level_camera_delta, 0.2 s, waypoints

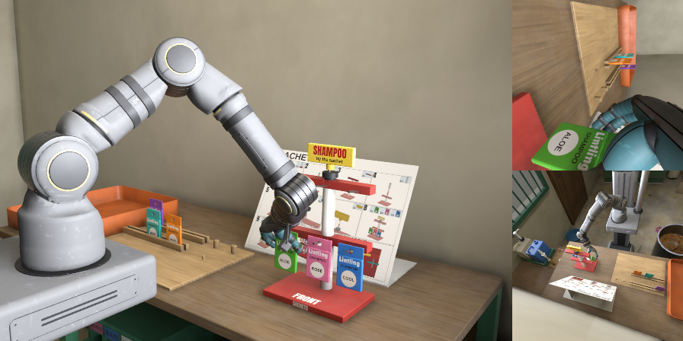R 67 371 1046, 42 77 48, -76 0 65, 53, tips 12 5 105, 18 71 105, 3 70 105. Base. Camera 481, 0 19 98, 100 -1 0

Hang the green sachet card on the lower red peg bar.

R508502511500500500486t501509500i500493500m500498500 B500500500
